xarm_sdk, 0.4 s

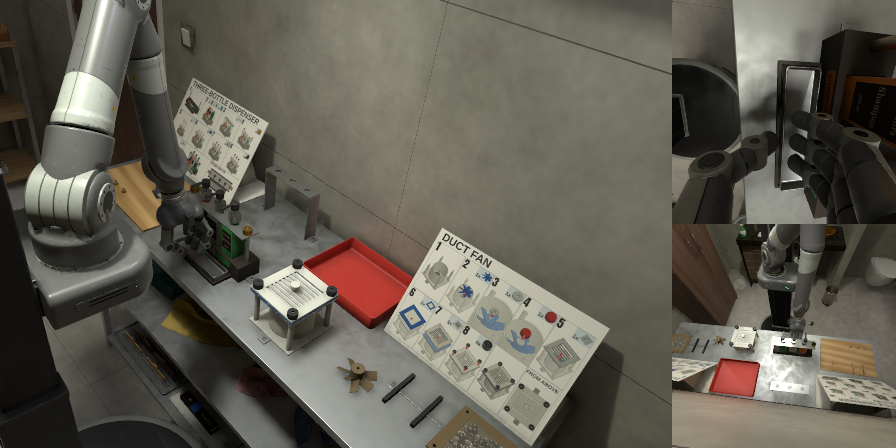R 381 195 59, 19 1 -98, 98 4 19, 11, tips 0 -18 176, 30 16 178, 0 16 178, -30 16 178. Base. Camera -170 -835 978, 60 55 -57, 73 -67 13
arm.set_servo_cartesian([381.0, 194.7, 58.8, 169.2, 0.0, 92.1])
arm.set_gripper_position(61)
arm.move_thumb(0.0, -18.3, 175.8)
arm.move_index(30.3, 16.1, 178.3)
arm.move_middle(0.0, 16.0, 178.1)
arm.move_ring(-30.3, 16.0, 178.3)
base.move(0.0, 0.0, 0.0)

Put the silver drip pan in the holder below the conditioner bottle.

arm.set_servo_cartesian([360.9, 243.2, 79.9, 170.9, -0.2, 92.1])
arm.set_gripper_position(323)
arm.move_thumb(0.0, -45.7, 175.9)
arm.move_index(30.3, 40.9, 178.3)
arm.move_middle(0.0, 40.8, 178.1)
arm.move_ring(-30.3, 40.9, 178.3)
base.move(0.1, 0.0, 0.0)
